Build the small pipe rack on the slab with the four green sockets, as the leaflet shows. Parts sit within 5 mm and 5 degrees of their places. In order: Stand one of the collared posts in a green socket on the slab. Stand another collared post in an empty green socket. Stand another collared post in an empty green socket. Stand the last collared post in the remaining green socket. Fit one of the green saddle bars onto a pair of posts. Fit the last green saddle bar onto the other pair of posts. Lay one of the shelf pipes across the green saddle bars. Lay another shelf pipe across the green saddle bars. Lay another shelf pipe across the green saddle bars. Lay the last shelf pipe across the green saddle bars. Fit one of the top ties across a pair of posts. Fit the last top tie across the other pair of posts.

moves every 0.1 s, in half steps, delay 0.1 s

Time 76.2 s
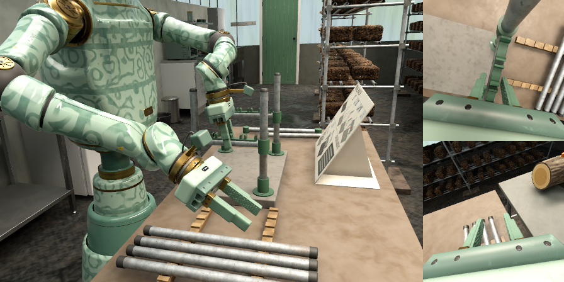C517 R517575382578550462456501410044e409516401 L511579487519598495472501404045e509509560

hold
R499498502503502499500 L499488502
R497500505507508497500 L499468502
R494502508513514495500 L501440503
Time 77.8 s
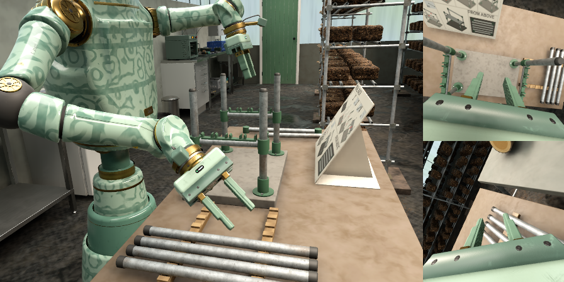C517 R512580392563560451423553465041e409526405 L533533528530594487464499407045e516481608

R493508517524528490500 L553482596497506493500
R493510517526528491497 L554486599498504492500
R490508518526526491500 L552492601498504492500
R490508518525526488500 L554498599497504493500
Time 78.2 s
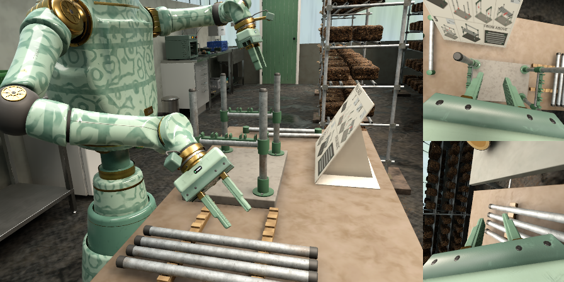C517 R511582395558565451423563491038e409530408 L544531549534593484460499408045e508482628

R492510519527526489500 L554502599497504493500
R493510517526526491500 L554506599498504492500
R493508517526526491500 L552510598498504492500
R490508518526528491500 L554516599496504492500
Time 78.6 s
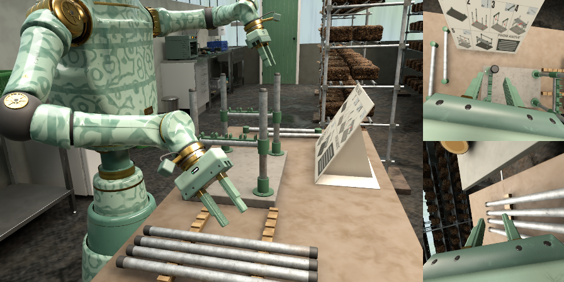C517 R509584399554570453429568519038e409533410 L556532570538590481457499410045e498485643

R492508519526528491500 L553520596496506492500
R492508519524526490497 L551524595497506493500
R493510517524526490500 L551530595497504493500
R493510517526526491500 L551534595497504491500
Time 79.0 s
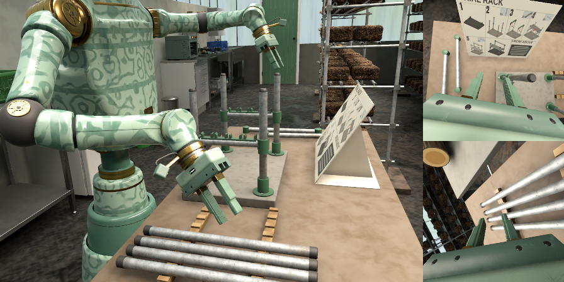C517 R507586403550574456440567545035e409537413 L567538591542588477453499412045e489489651

R492510519526526491500 L549538591497504491500
R494508520526526491500 L549544589497504491500
R493508517524528490500 L550548587497504493500
R494510520527528489500 L546550582497504493500
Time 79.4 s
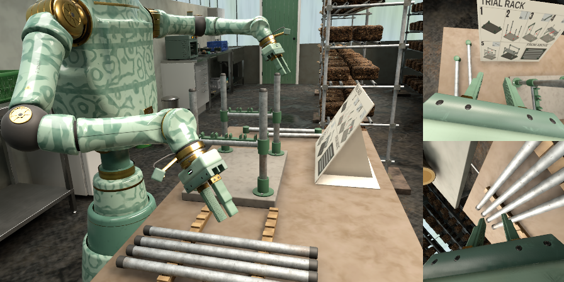C517 R506588407548579461456560567035e408540416 L577547611546585473450500413045e486492653

R494508520527526489500 L540550573497504493500
R492508519526526491500 L532542560497504493500
R492508519526526491500 L522530542499502494500
R495508518524526490500 L513518521
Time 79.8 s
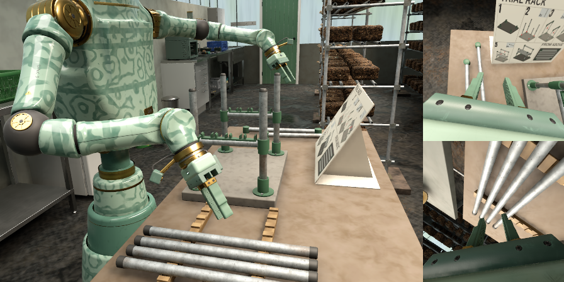C517 R505590411547582468475547585035e407543418 L584556624548582470448500415045e488495652

R495508518524526490500e493512510 L505506506
R494508520527526489500 L502500501e504494498
R494508520527526489500
R494508520526526491497
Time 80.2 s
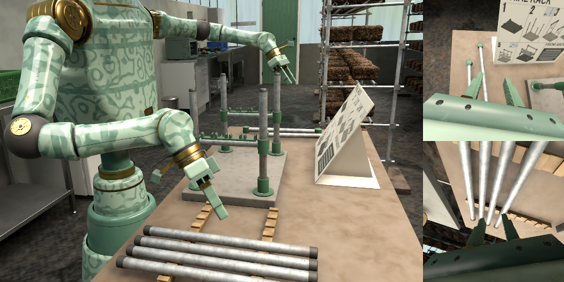C517 R504592415548584474496531595035e405546421 L585557625549582471448501415045e488495651

R494508520526526491497
R495506518526528491500
R495506518526528491500
R498512518524524490500
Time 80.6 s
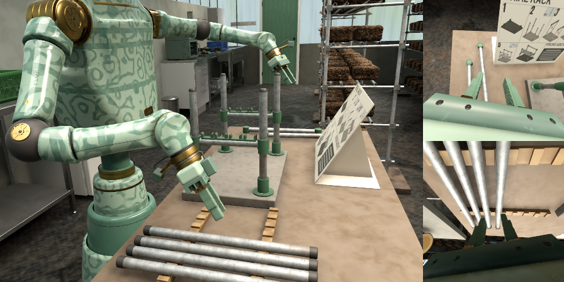C517 R502594419549585481517512598032e403549425 L585557625549582471448501415045e488495651

R504520515521522490500
R509524508516516494500
R513526502508508496500
R512520496
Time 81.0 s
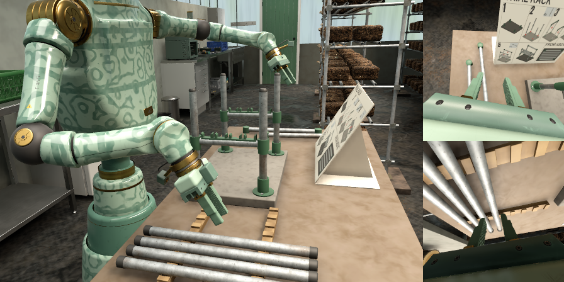C517 R504599421551585485529499596032e403552429 L585557625549582471448501415045e488495651

R506510499500500500500
hold
hold
R498500499
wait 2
L498500499
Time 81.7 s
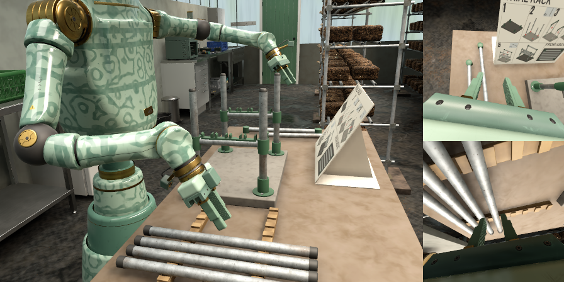C517 R505600421551585485529499596032e404552429 L585557625549582471448501415045e488495651

hold
hold
hold
R508512498
R515526496
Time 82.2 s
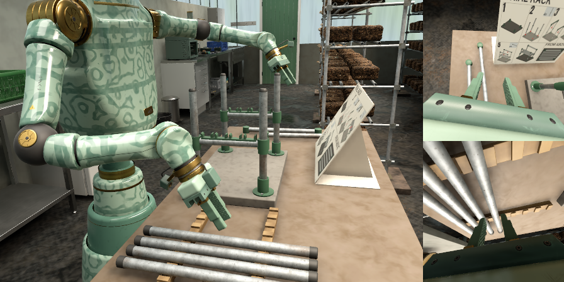C517 R505600421551585485529500596032e405552430 L585557624549582471448501415045e488495651

R523536494
R526542494500502500500
R524542492
R521536495
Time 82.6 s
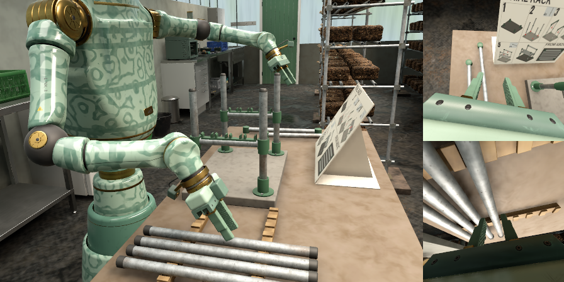C517 R510609420551585485529500596032e411554432 L585557625549582471448501415045e488495651

R518526495
R512522496
hold
R500502500
